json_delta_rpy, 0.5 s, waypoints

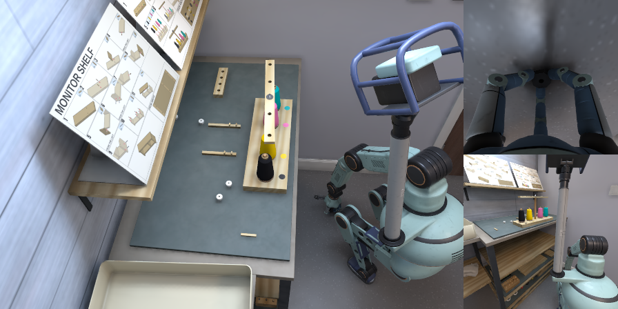R 360 1 19, 1 0 -100, 32 -95 1, 27, tips 0 -20 145, 19 11 146, -19 11 146. Base. Camera -405 949 2053, 55 -27 -79, -52 -85 -8

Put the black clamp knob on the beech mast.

{"arm": {"position": {"x": 9.0, "y": 0.2, "z": 51.1}, "rotation": {"roll": 0.2, "pitch": 2.4, "yaw": 0.0}, "grip": 0.09, "thumb": {"thumb_x": 0.0, "thumb_y": 19.0, "thumb_z": -9.0}, "index": {"index_x": -24.2, "index_y": -14.8, "index_z": -15.4}, "middle": {"middle_x": 24.8, "middle_y": -14.1, "middle_z": -15.7}}, "base": {"forward": 0.0, "left": 0.1, "turn_left": 0.0}}
